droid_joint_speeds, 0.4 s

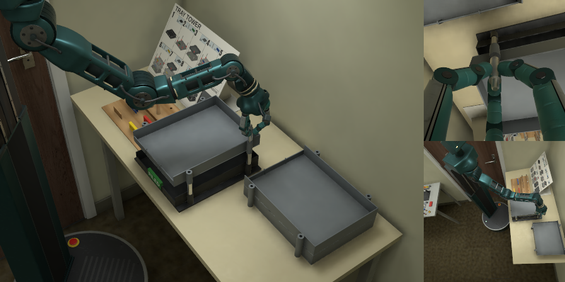R joints -18 39 68 -14 -69 -159, 625 151 202, -1 0 -100, -100 5 1, 9, tips 0 -12 152, 12 7 152, -12 7 152. Torso joints 783. Base. Camera 634 -1141 1363, -7 73 -68, 99 10 0

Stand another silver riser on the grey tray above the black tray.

[0.00, -0.01, -0.05, -0.01, 0.06, 0.02, 1.00, 0.000, 0.000, 0.000, 0.000, 0.000, 0.000, 0.000, 0.000, 0.000, 0.000, 0.000, 0.000, 0.000]
